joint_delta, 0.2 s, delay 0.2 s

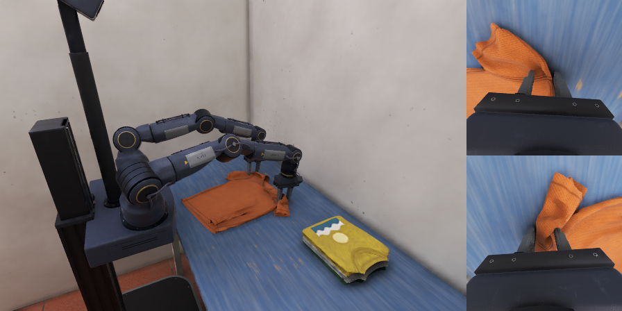R joints -14 93 -53 23 36 81 -89, 658 -111 22, -14 0 -99, -99 0 14, 38. L joints -6 86 -32 28 12 76 -92, 658 187 21, -14 0 -99, 99 0 -14, 38. Torso joints 572. Base. Camera 45 -986 731, 36 84 -42, 91 -41 -4

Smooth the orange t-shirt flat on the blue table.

R453450501600497447474500 L471441501591497444489500 B500500500
